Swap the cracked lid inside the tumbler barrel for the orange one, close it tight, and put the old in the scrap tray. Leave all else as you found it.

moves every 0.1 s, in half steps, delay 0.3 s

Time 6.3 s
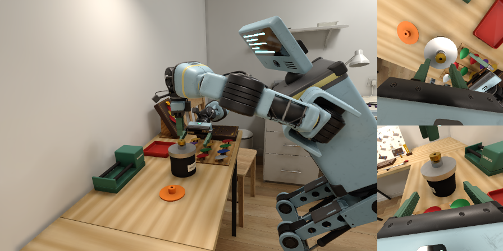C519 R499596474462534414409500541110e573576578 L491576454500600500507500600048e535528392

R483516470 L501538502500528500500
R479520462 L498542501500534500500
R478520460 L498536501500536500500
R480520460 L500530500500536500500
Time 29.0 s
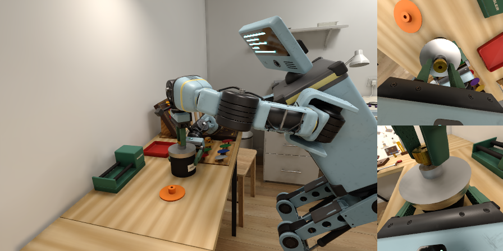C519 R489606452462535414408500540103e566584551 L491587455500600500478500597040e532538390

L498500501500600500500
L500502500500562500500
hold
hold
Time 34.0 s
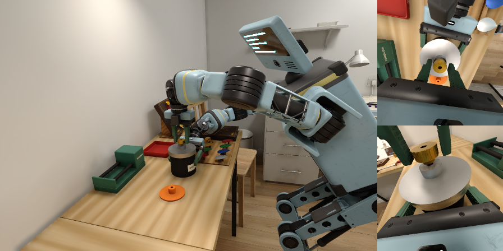C519 R489606452462535414408500540103e566584551 L491587455500600500587500451040e536525393

L500502500500606500500
L500500500498606501500
L500500500498606501500
L498502501499606498500e493518498
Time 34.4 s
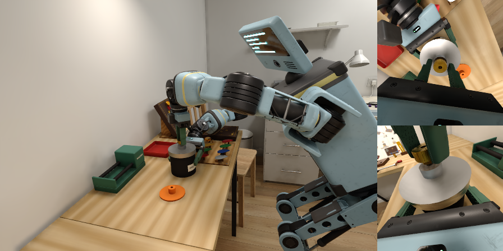C519 R489606452462535414408500540103e566584551 L491587455500600501524501403040e535529391

L498500501499606498500
L500500500500606500500
L500500500500606500500e497512497
L500502500500608500500
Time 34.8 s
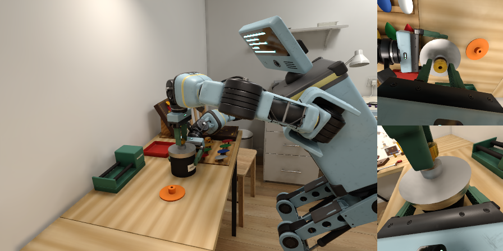C519 R489606452462535414408500540103e566584551 L491587455500600500446500416040e534532391

L498500501500606500500
L500500500498606501500e496514499
L500500500498606501500
L500502500500608500500
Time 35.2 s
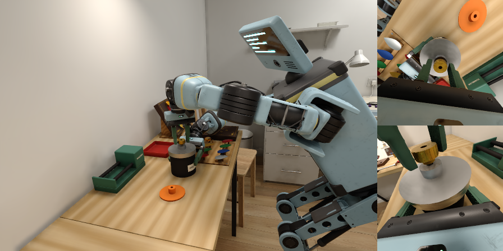C519 R489606452462535414408500540103e566584551 L491587455500600501402500482040e533535390

L500500500500606500500
L500500500500606500500
L498500501500606500500
L498500501500606500500
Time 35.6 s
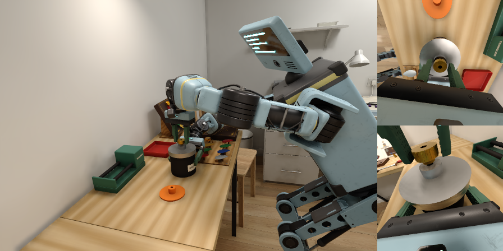C519 R489606452462535414408500540103e566584551 L491587455500600500419500559040e533537390

L500500500500606500500
L500502500500608500500e496514499
L500502500498606501500
L500500500498598501500
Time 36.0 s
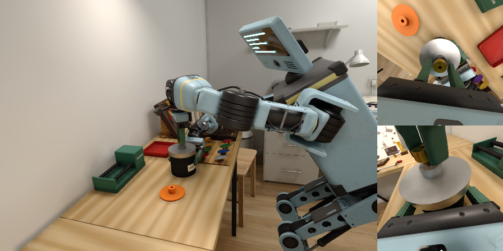C519 R489606452462535414408500540103e566584551 L491587455500600500487500599040e532538390

L500500500500562500500
L500500500500522500500
hold
L500500500500500500460
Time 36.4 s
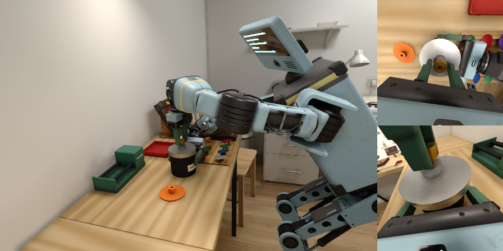C519 R489606452462535414408500540103e566584551 L491587455500600500561500579040e532540390

hold
hold
hold
hold
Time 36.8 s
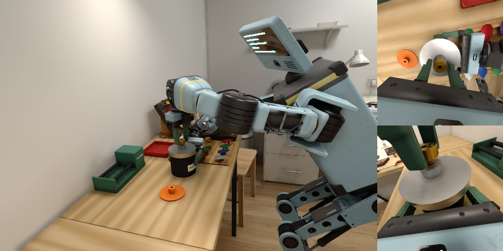C519 R489606452462535414408500540103e566584551 L491587455500600500569500572039e532540390

hold
L500502500500454500500e499500502
L500500500500410500500
L498500501502394499500
L498500501502394499500e501494502
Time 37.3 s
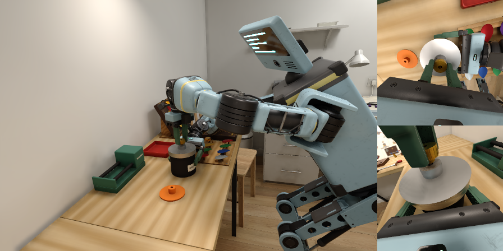C519 R489606452462535414408500540103e566584551 L491587455500600500565500576030e532540390

L498500501500394500500
L498500501500394500500
L500500500502394501500e502492499
L500500500501392502500
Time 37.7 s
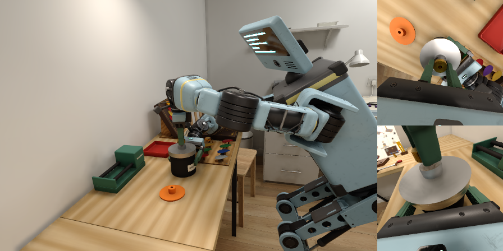C519 R489606452462535414408500540103e566584551 L491587455500600500492500600030e532538390

L500500500500394500500
L500500500502394499500e502494499
L500500500501394502500
L500500500501394502500
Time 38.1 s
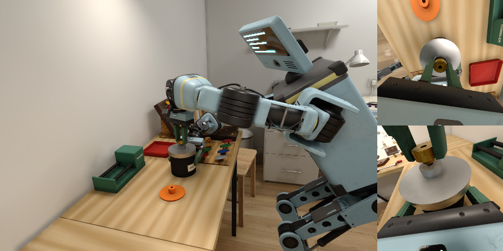C519 R489606452462535414408500540103e566584551 L491587455500600500422500562030e533536390

L500500500500394500500
L500500500500394500500e504490501
L500500500501394502500
L500500500501392502500
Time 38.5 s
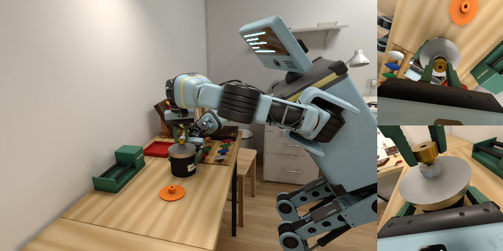C519 R489606452462535414408500540103e566584551 L491587455500600500401500486030e533534391

L500500500500394500500e504490501
L500500500500402500500
L500498500500438500500
L500496500
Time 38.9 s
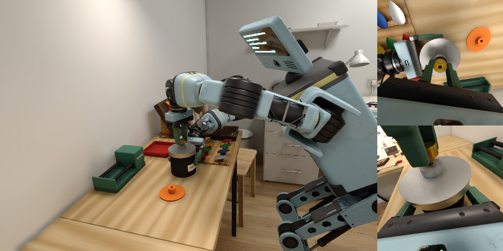C519 R489606452462535414408500540103e566584551 L491587455500600500442500419030e534531391

L500496500
L500496500500500500500
hold
hold
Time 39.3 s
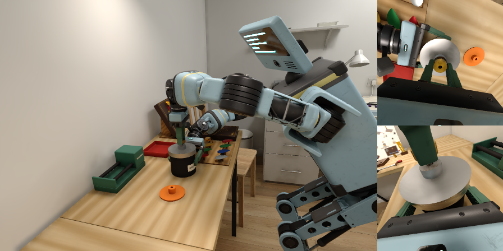C519 R489606452462535414408500540103e566584551 L491586455500600500476500403030e535529392

L500476500500508500500
L495454495500518500500
L479454479500526500500
L460472462500532500500
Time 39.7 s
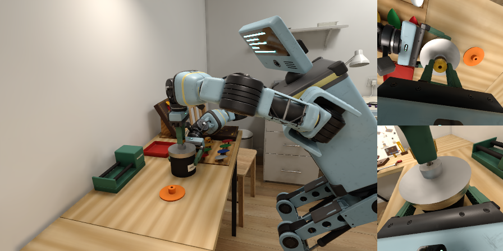C519 R489606452462535414408500540103e566584551 L491586455500600500475500403030e535529392

L443490446500532500500
L434506436500532500500
L431512432500534500500
L431512432500534500500
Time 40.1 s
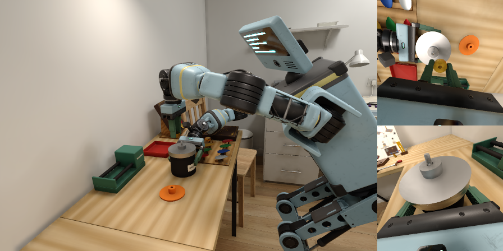C519 R489606452462535414408500540103e566584551 L484577449500600500455500411030e536527391

L434520438498534501500
L441530446498534501500
L452544455501534502500
L463558465501536502500
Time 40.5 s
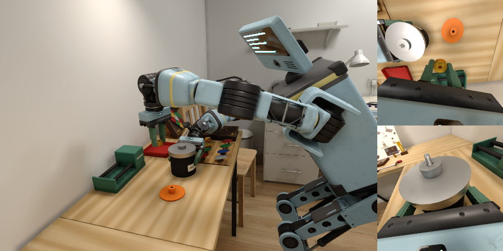C519 R489606452462535414408500540103e566584552 L469580434501600501434501425030e534532392

L475572478498536501500
L485584490498534501500
L493590496500532500500
L499590498500530500500
